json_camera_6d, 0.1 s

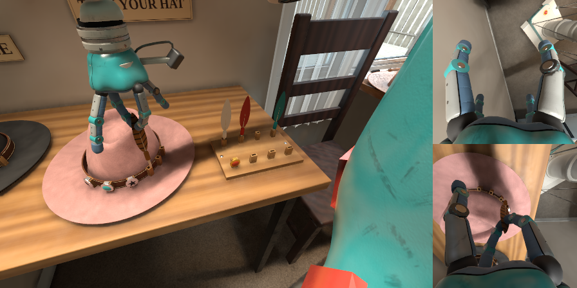R -148 -37 343, 0 76 65, -50 56 -66, 126, tips 0 -80 120, 6 0 122, 0 75 122, -5 0 122. L -487 90 -206, 0 76 65, 65 -49 58, 126, tips 0 73 123, 73 0 123, 0 -73 123, -73 0 123. Base. Head -50 40. Camera 351, 0 -76 -65
{"right": {"position": [-0.148, -0.037, 0.343], "rotation": [0.864, 0.324, -0.385, -0.503, 0.560, -0.658], "gripper": 0.126, "thumb": [0.000, -0.080, 0.120], "index": [0.006, 0.000, 0.122], "middle": [0.000, 0.075, 0.122], "ring": [-0.005, 0.000, 0.122]}, "left": {"position": [-0.487, 0.090, -0.206], "rotation": [-0.761, -0.419, 0.495, 0.649, -0.492, 0.580], "gripper": 0.126, "thumb": [0.000, 0.073, 0.123], "index": [0.073, 0.000, 0.123], "middle": [0.000, -0.073, 0.123], "ring": [-0.073, 0.000, 0.123]}, "base": [0.000, 0.000, 0.000], "head": [-0.864, 0.703]}

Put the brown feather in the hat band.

{"right": {"position": [-0.151, -0.039, 0.348], "rotation": [0.864, 0.342, -0.370, -0.503, 0.564, -0.654], "gripper": 0.126, "thumb": [0.000, -0.079, 0.121], "index": [0.000, 0.000, 0.118], "middle": [0.000, 0.075, 0.123], "ring": [0.002, 0.000, 0.118]}, "left": {"position": [-0.487, 0.090, -0.206], "rotation": [-0.761, -0.420, 0.495, 0.649, -0.492, 0.580], "gripper": 0.126, "thumb": [0.000, 0.073, 0.123], "index": [0.073, 0.000, 0.123], "middle": [0.000, -0.073, 0.123], "ring": [-0.073, 0.000, 0.123]}, "base": [0.000, 0.000, 0.000], "head": [-0.863, 0.703]}
